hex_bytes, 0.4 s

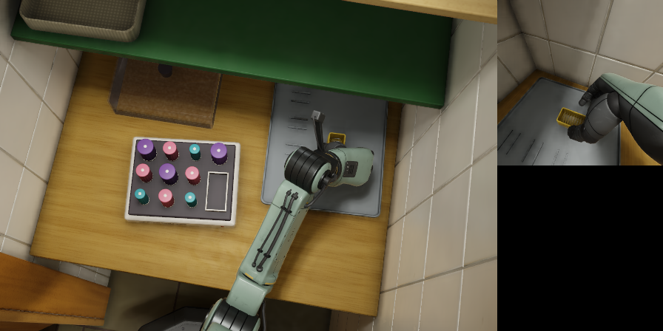R 206 1342 394, -12 89 44, 97 19 -13, 34, tips 19 20 149, 20 93 150, 8 52 90, -14 49 80. Base. Camera 2273, 0 97 26, 100 0 0

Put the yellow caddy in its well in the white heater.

7F3806867800800800B45800800800800800800800800800800800800800800800
